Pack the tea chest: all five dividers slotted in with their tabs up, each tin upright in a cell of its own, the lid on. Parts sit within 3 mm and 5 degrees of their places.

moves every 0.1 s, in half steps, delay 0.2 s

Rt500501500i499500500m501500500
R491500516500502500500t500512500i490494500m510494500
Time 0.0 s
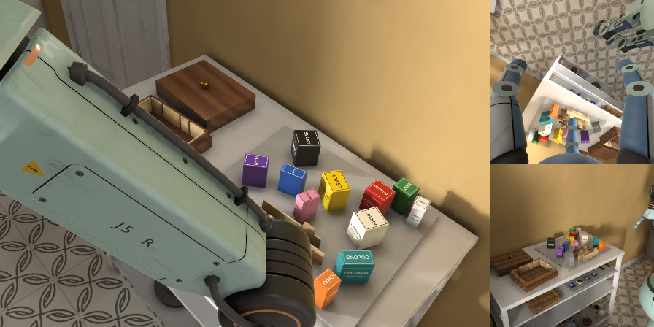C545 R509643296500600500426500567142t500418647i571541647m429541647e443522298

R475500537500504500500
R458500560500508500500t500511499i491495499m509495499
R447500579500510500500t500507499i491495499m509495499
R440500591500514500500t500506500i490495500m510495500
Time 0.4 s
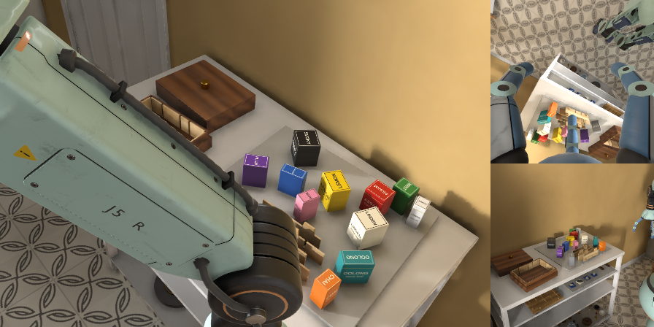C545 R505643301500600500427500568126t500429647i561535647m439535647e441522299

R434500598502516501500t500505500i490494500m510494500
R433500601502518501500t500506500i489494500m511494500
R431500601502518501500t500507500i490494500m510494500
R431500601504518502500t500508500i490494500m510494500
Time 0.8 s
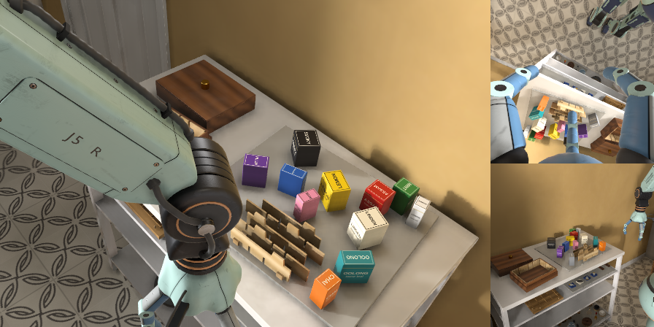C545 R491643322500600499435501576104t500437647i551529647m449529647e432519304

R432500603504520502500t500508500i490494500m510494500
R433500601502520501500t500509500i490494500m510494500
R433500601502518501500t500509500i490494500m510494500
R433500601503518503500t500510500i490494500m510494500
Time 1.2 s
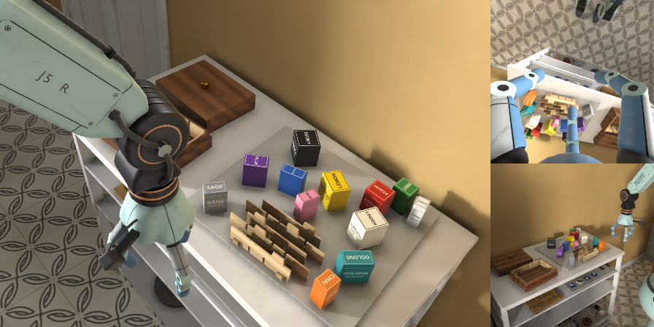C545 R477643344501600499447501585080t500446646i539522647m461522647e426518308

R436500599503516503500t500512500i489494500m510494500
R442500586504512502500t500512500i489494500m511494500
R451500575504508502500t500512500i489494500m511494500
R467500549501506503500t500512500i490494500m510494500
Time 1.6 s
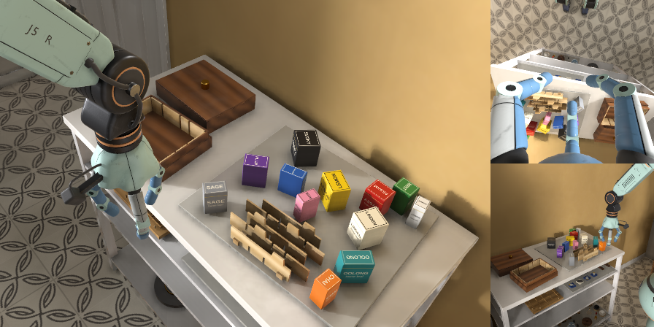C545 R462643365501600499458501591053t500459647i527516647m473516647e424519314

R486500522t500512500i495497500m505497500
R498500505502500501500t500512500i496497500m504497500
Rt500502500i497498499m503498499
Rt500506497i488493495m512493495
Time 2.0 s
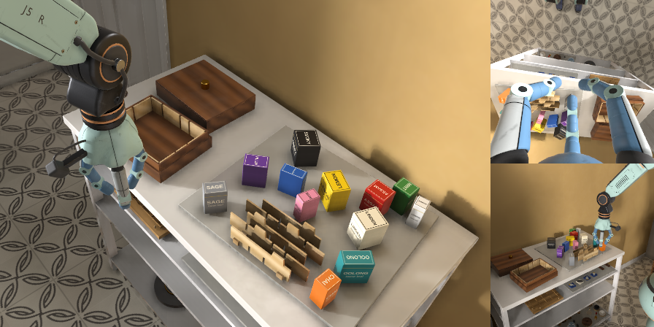C545 R456643374500600499461501592028t500474647i517510647m483510647e423520319

Rt500503499i498499499m501499499
Rt500510497i491495495m509495495 B506498499
Rt500515494i485492490m515492490 B516493497
Rt500499501i505503502m496503502 B529488494
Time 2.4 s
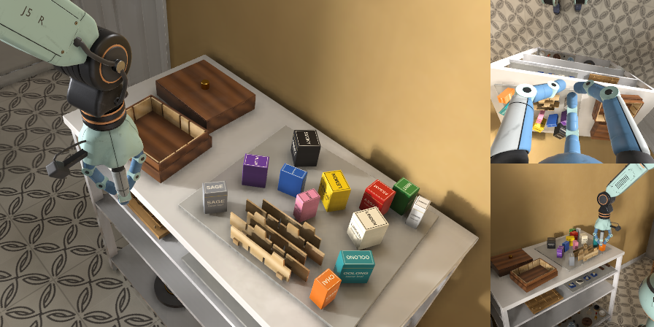C545 R456643374500600500461500592013t500481645i510506644m489506644e423520319

Rt500498502i502502502m498501502 B540483491
Rt500494504i509506505m491506505 B548480490
B554477489
Ri505503502 B557476488
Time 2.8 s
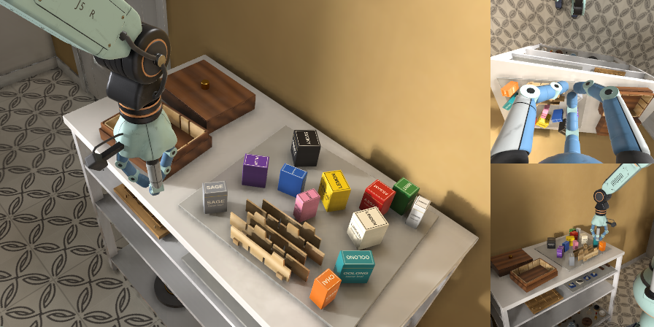C545 R472643379500600500463500593009t500484645i510506644m490505644e435520323

B557476488
B554478489
B548480490
B540483491
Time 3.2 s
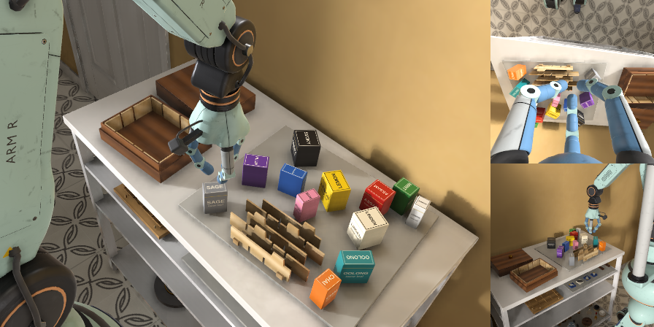C545 R499643388500600500466500594018t500483646i515509646m485508646e460520334

B530487494
B519492496
hold
hold
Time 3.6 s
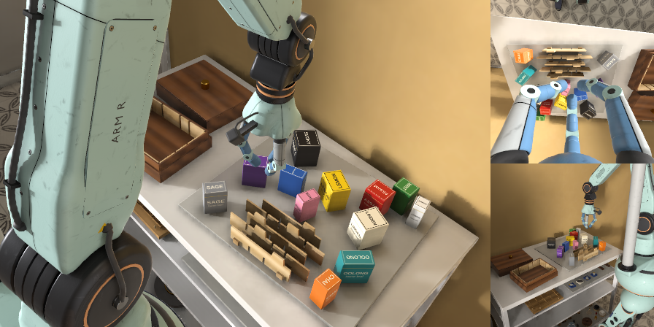C545 R518643393500600500468500595019t500483646i515509646m485508646e479520341

hold
hold
hold
hold
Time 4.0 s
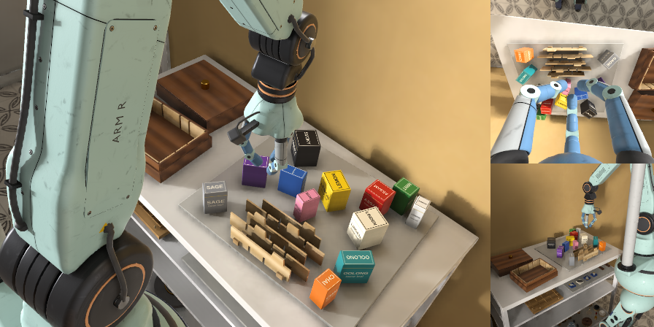C545 R517643393500600500468500595019t500483646i515509646m485508646e480520341

hold
hold
hold
hold
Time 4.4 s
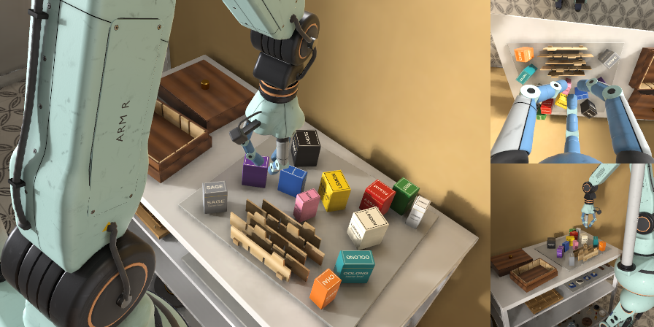C545 R518643394500600500468500595019t500483646i515509646m485508646e481520341

R501526498
R499554497
R497576497
R498590495
R499598493
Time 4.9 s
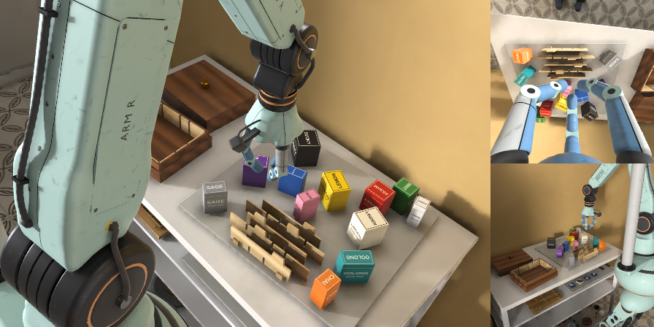C545 R518649393500600500468500595019t500483646i515509646m485508646e483522344

R499602493
R498594495
R500578496
R499560497
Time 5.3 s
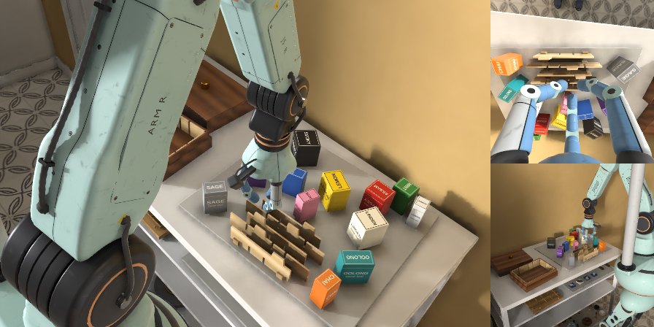C545 R518670392500600500468500595019t500483646i515509646m485508646e493530358

R499544497
R500524500
R500508500
hold
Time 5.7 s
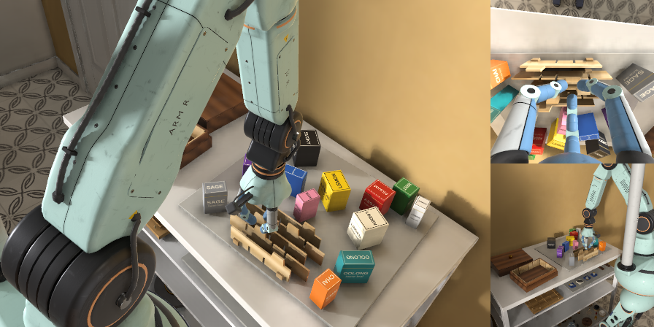C545 R517684391500600500468500595019t500483646i515509646m485508646e500539366

hold
R498514499
R496526498
R497528501
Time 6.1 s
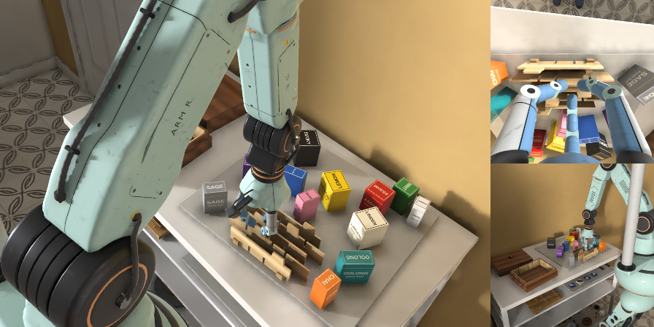C545 R517685391500600500468500595019t500483646i515509646m485508646e500540367

R499522502t500504500i496498500m504498500
R500514500
R500506500t500504500i496498500m504498500
R500504500t500504500i496497500m504498500
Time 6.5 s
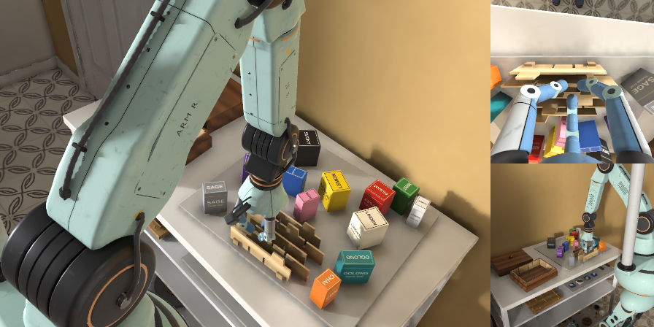C545 R517691391500600500468500595018t500483646i515509646m485508647e503544371

Rt500504500i496497500m504498500
Rt500504500i496497500m504498500
Rt500499500i495498500m500500499
Ri495498500m500500499
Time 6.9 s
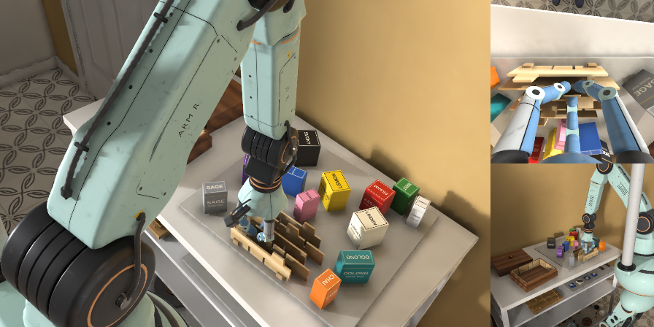C545 R517692391500600500468500595008t500489647i510505647m489506647e503544371

Rt500504498i495498497m507496497
R500496500t500513494i485492490m518490490
R500478500t500520489i478488481m526485482
R500456500t500520488i476487480m528484479
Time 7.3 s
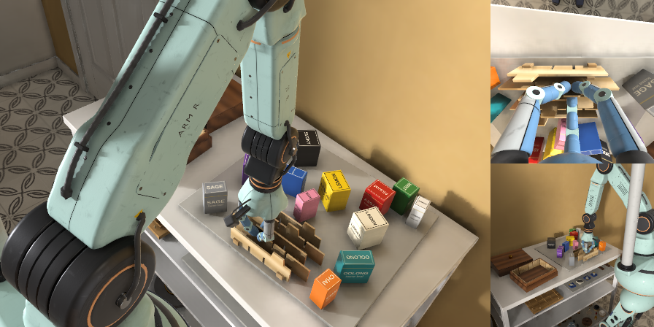C545 R517692391500600500468500595005t500489646i507503647m489506647e503544371

R495434502i476488481
R487424510
R465432535500498500500
R443452560
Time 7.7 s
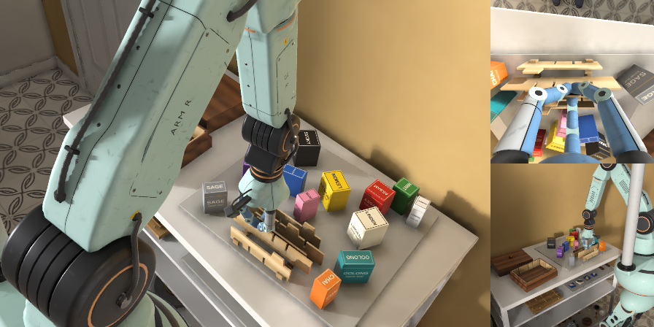C545 R516683391500600500468500595000t500493645i506501645m491505647e499538366

R431476576
R424492582
R421500583500500500500
R419502582
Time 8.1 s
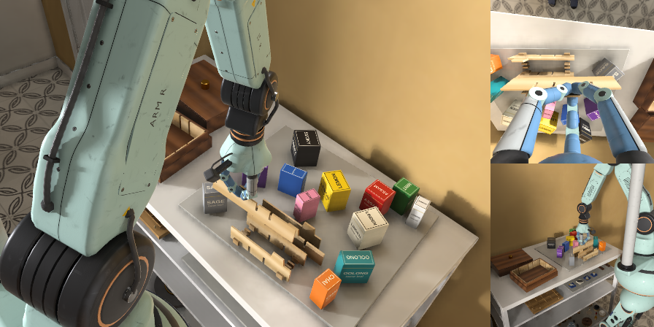C545 R506672403501600500468500595000t500493645i506501645m491505647e487532364

R419500582500498500500
R421500583
R421502583500500500500
R421502583500500500500
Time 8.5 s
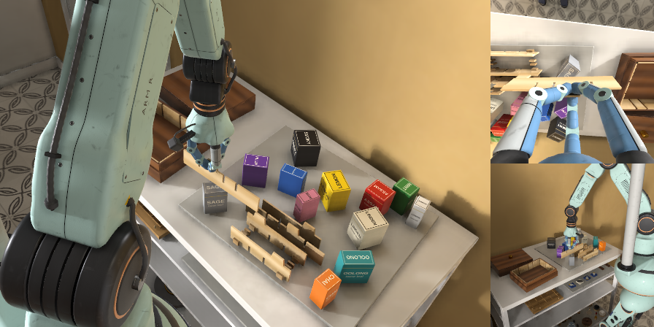C545 R488672421502600499467501594000t500493645i506501645m491505647e478536373

R421500583
R421500583500498500500
R421500583
R419500582
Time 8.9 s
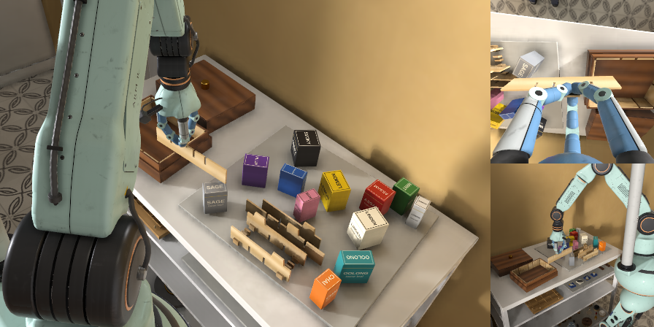C545 R471672439503600498467503594000t500493645i506501645m491505647e469542383

R423498579500500500500
R426500578
R435506567
R447514555
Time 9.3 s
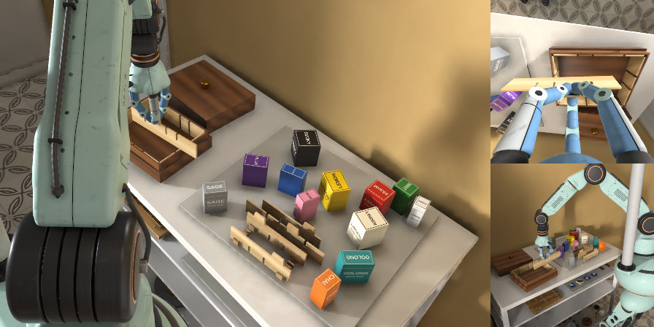C545 R454672457504600497466504594000t500493645i506501645m491505647e459552392

R469524534
R486532518
R495522506
hold
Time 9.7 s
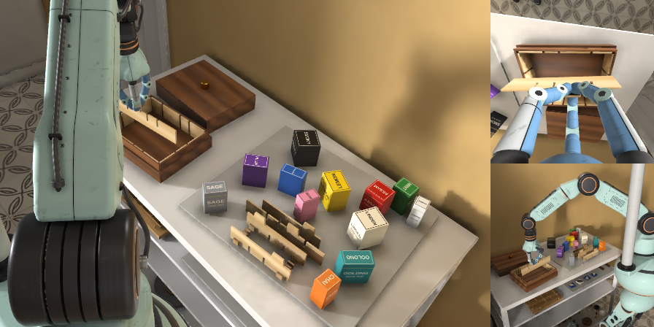C545 R442675468504600497466504594000t500493645i506501645m491505647e453563398

hold
R504504500502504495500
R507510499502508490500
R503512499501508492500
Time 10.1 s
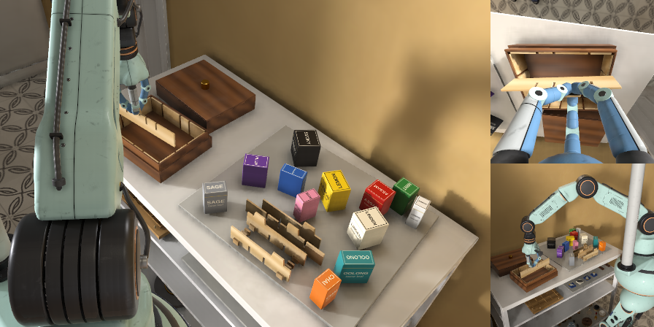C545 R441678469503600498466503594000t500493645i506501645m491505647e452565399

R500512500
R500510500
R500510500
R497508501
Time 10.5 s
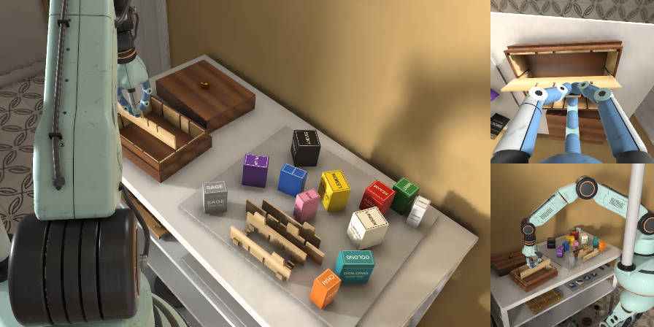C545 R442680469509600499471504596000t500493645i506501645m491505647e451566400

R497506503
R499504502502500501500
R500502500503500503500
R501502498503500503500
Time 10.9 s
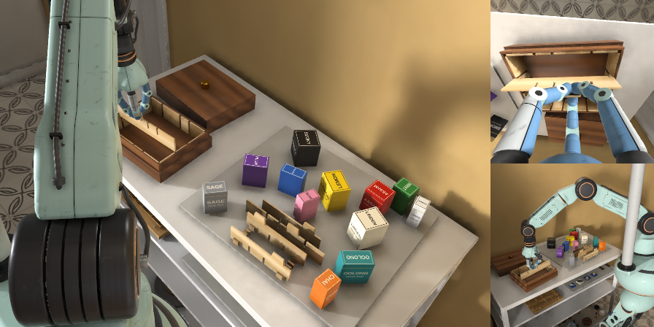C545 R442682469509600499471504596000t500493645i506501645m491505647e450568401

R503504499503500503500
R503506499
R503508499501500503500
R501506498
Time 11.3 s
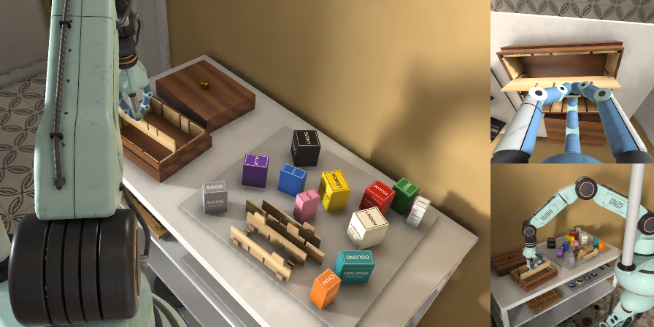C545 R442683469506600500471501596000t500493645i506501645m491505647e451567400

R501502498502500501500
hold
hold
R500508500
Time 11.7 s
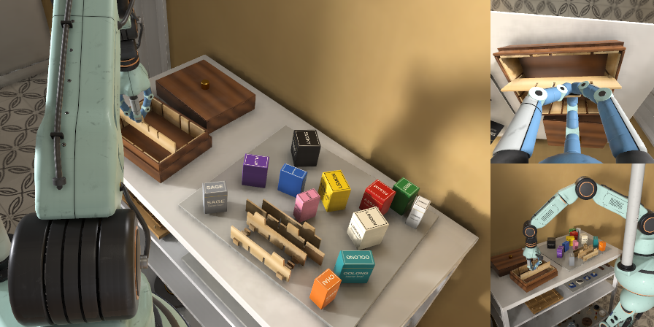C545 R442684469505600501471500596000t500493645i506501645m491505647e452567400

R500516500
R500520500
R500522500
R501524498
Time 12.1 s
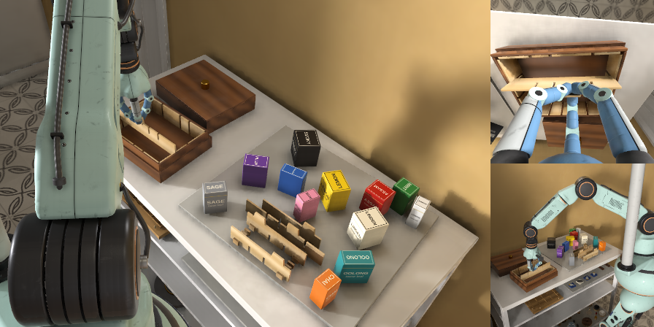C545 R442685469505600502471500596000t500493645i506501645m491505647e452568401

R501526498
R500520500
R500514500
R500508500
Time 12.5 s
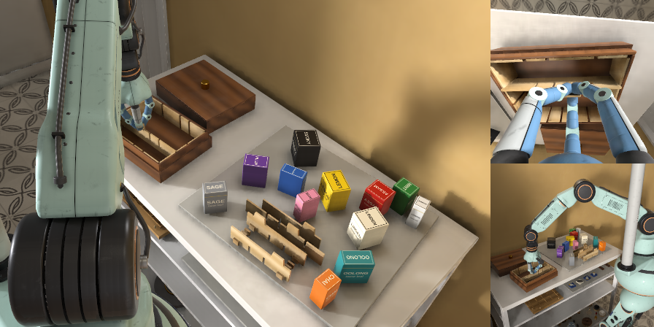C545 R442691469505600502471500596000t500493645i506501645m491505647e452571402

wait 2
Rt500514492i482491487m520488486
Rt500505497i493497496m507495496
Rt500499500i501500500m499500500
Rt500497500i503501500m498501500
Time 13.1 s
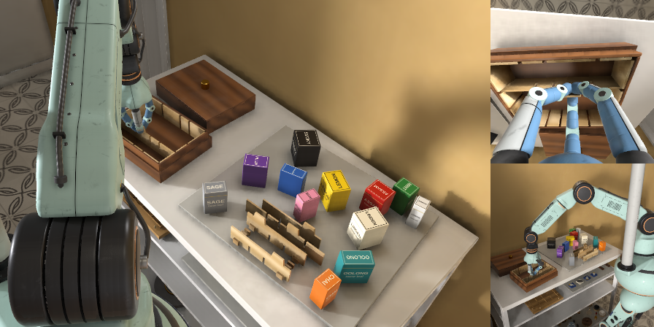C545 R442693469505600502471500596000t500493645i506501645m491505647e452572403

Rt500495500i504502500m496502500
Rt500494500i507505500m495503499
Rt500494501i506506501m495503499
Ri505505501m497501500
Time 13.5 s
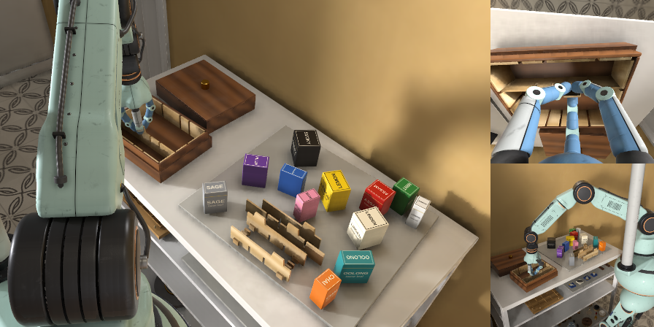C545 R442693469505600502471500596006t500489646i509502646m489507647e451572403

Rm499500500
hold
Rt500499500
hold
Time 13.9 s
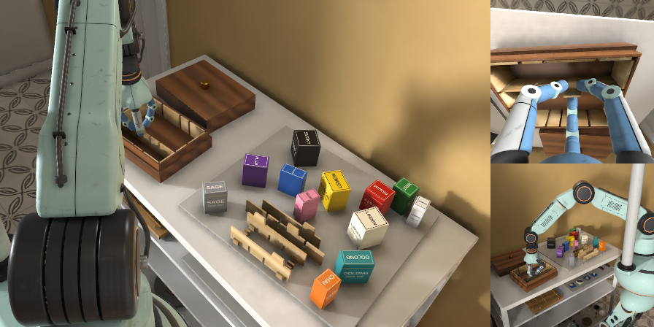C545 R442693469505600502471500596019t500483646i515508646m484509646e452572403

hold
R501474498
R504450495500498500500
R525444478500494500500
R551452459500488500500
R572470442498482499500
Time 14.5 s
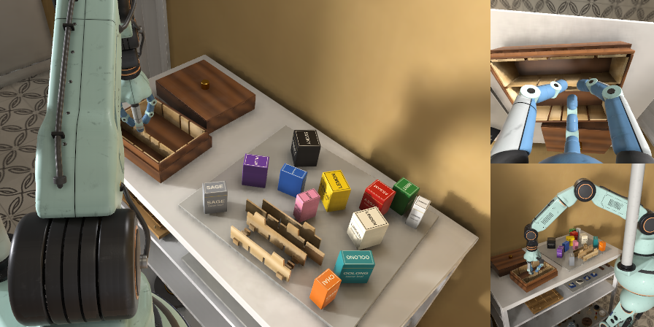C545 R443687468505600502470500595019t500483646i515508647m484509646e452568401

R582490434498478499500
R588500430497474501500
R591500429497470501500
R589500428496468498500
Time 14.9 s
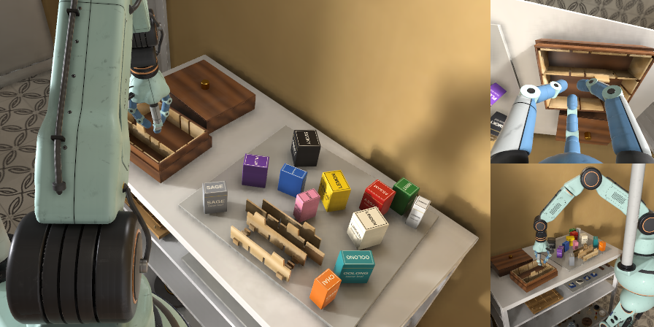C545 R457680457505600503458500591019t500483646i515508647m484509646e460555394

R587500427496468498500
R588500430498468499500
R589500428497466501500
R589500428497466501500
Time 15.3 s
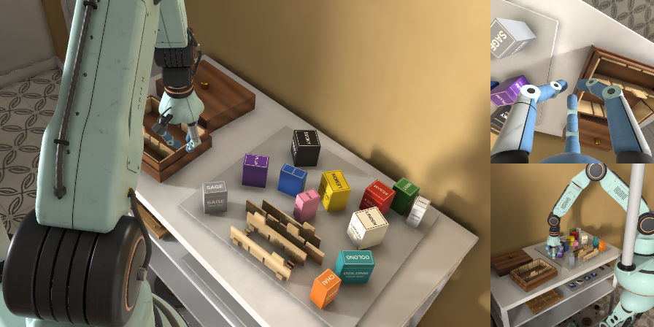C545 R477680441504600502438501579019t500483646i515508647m484509646e472547387

R589502428496466498500
R588500430496466498500
R589500428497466501500
R588500430497468501500
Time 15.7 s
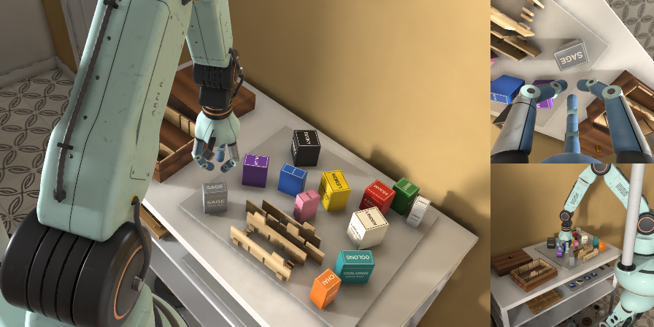C545 R496680426502600502420501560019t500483646i515508647m484509646e483543380

R588500430498468499500
R587500432498470499500
R582502434498474499500
R575504439498480499500
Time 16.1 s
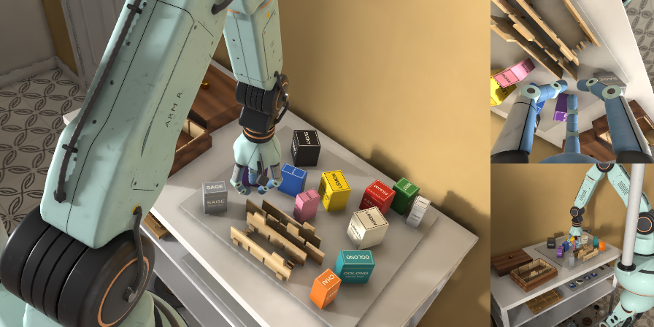C545 R516680410501600501408500539019t500483646i515508647m484509646e495541372

R561510451498484499500
R541520468498488499500
R523526482498492499500
R510518491
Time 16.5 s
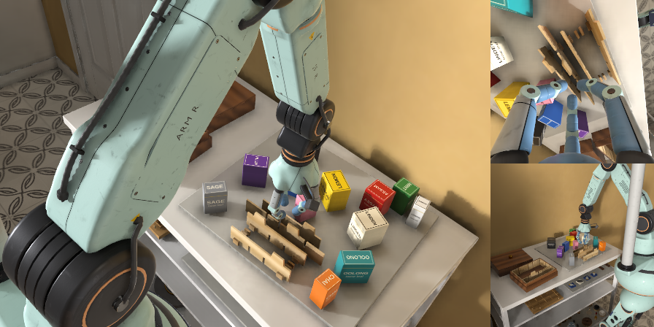C545 R532681397500600501403500523019t500483646i515508647m484509646e505541365

hold
R500500500
hold
R500502500
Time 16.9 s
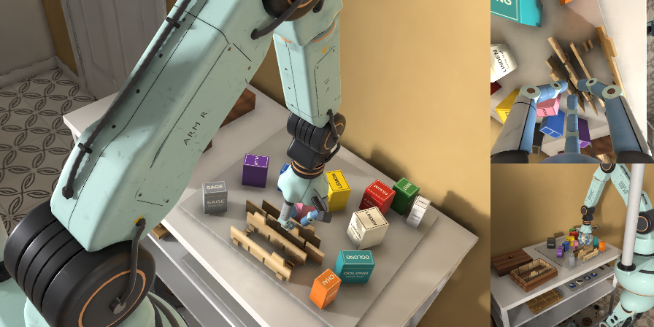C545 R535685394500600500402500520019t500483646i515508647m484509646e508544366

R500514500
R500528500
R500530500
R499522502t500504500i496498500m504498500
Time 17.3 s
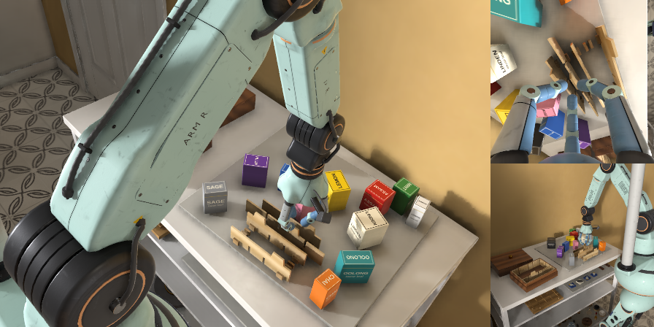C545 R535686394500600500402500520019t500483646i515508647m484509646e509544366

R498514499
R500506500t500505500i496498500m504498500
R500504500t500505500i495497500m504498500
Rt500504500m504498500
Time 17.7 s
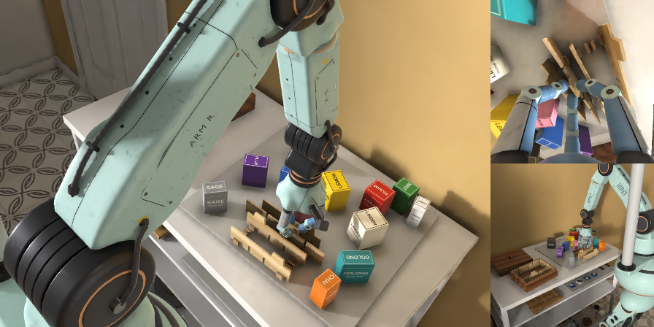C545 R535691394500600500402500520014t500485646i513507647m487508647e511548369

R500500500t500505500i498499500m504497500
Rt500505500i500500499m505497500
Rt500500499m505497500
Rm505497500
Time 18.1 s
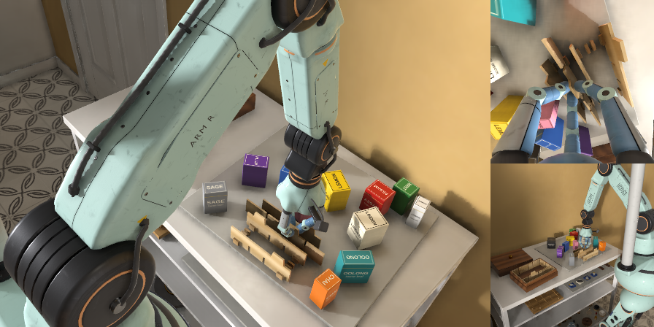C545 R535692394500600500402500520007t500490647i510506648m490505647e511548369

R500496500t500508495i487492493m509495493
R500476500t500517491i478487486m519490485
R497452503t500523487i472484479m525487478
R486432511500508500500m524487480
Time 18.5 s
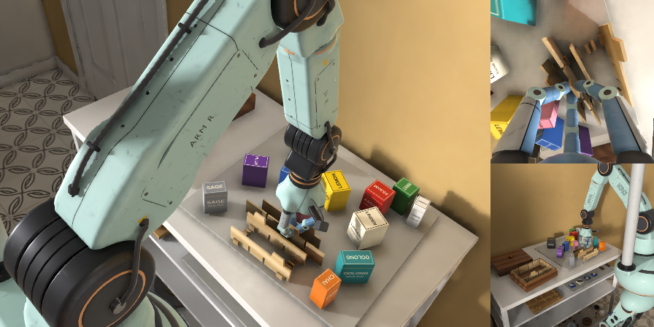C545 R535692394500600500402500520003t500490646i511506647m494502647e511548369

R475424522500522500500
R454434545500544500500t500519488i474484480
R432454564500562500500
R424476573499570502500
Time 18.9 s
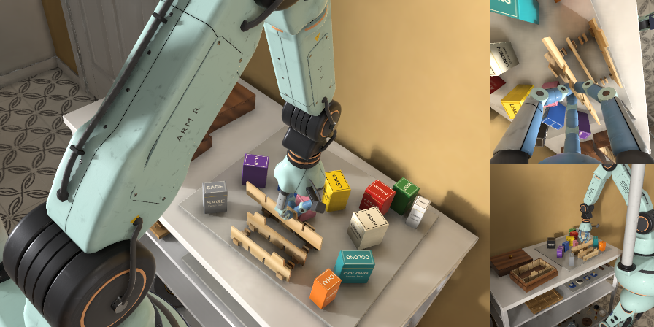C545 R532678397501600500404500527000t500494645i509506646m495503646e503539364

R425492574499574502500
R428502569500576500500
R432502564500576500500
R435500563502576501500
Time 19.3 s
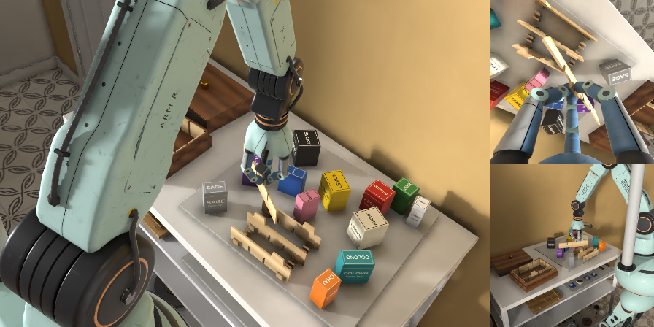C545 R517672412501600499429501571000t500494645i509506646m495503646e492537368

R435500563502578501500
R437500562503578499500
R438500560503576499500
R439500558503576499500
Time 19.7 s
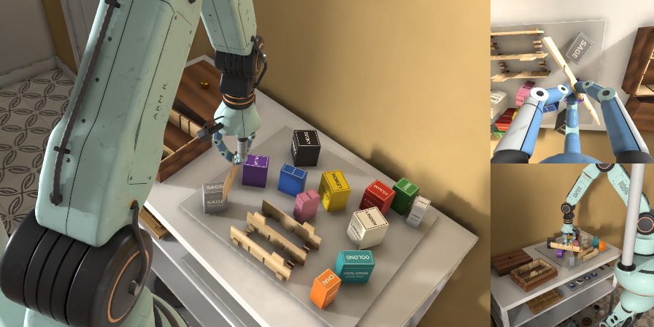C545 R502672426502600498480502598000t500494645i509506646m495503646e485539376

R439500558502576501500
R438500560503576499500
R438500560501576498500
R436500561501576498500
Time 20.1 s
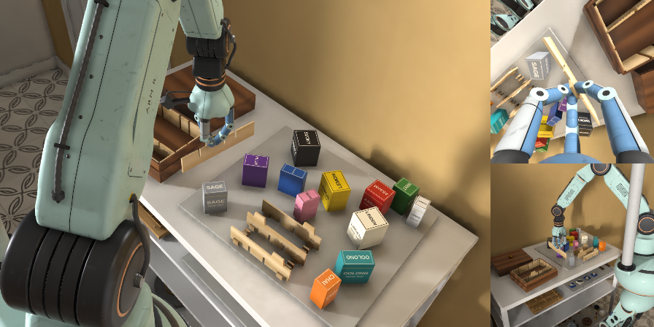C545 R488672439502600498536501593000t500494645i509506646m495503646e478543382

R433500562503576499500
R432500564503576499500
R430500568503576499500
R425500574503574497500
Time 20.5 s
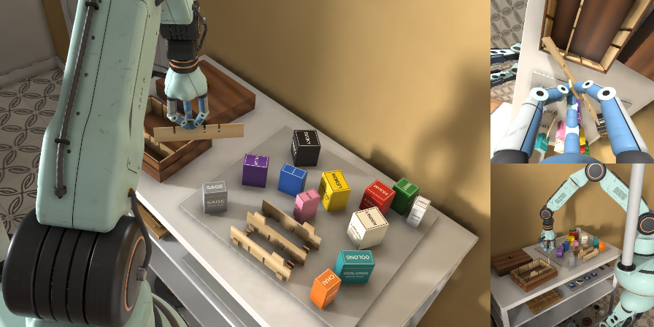C545 R474672452503600497581499559000t500494645i509506646m495503646e470550389

R424500573503570497500
R429508567503560499500
R441516555503546499500
R461526538503528499500
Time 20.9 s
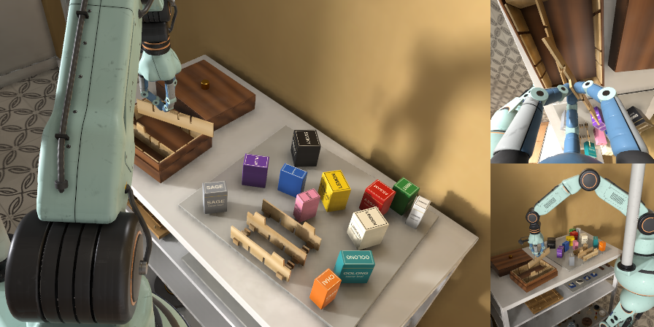C545 R458672468504600496600496506000t500494645i509506646m495503646e461560397

R479532521503512499500
R494522508
R499506502
hold
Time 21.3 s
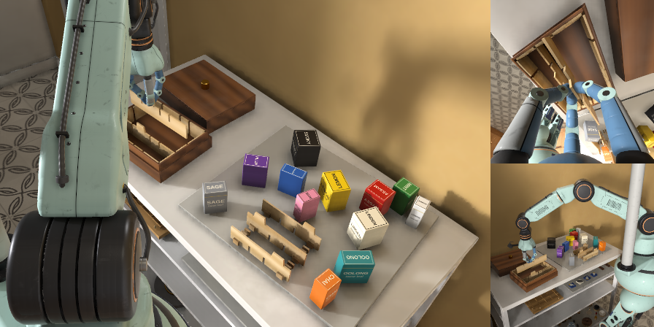C545 R449677476504600496598495483000t500494645i509506646m495503646e455571403

R500500500
hold
R500506500502498496500
R499510497501494492500
